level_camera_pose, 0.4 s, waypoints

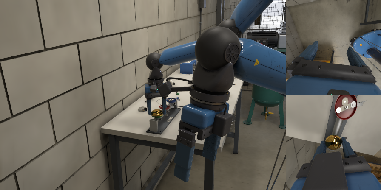R 36 438 1066, 0 100 0, 100 0 4, 54. L 89 295 444, -15 99 -1, 66 11 74, 94. Base. Camera 524, -2 32 95, 100 6 0
R509610516500600500600500504054 L522574361485599499566511574094 B500500500

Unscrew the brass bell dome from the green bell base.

R509609516500600500559500581039
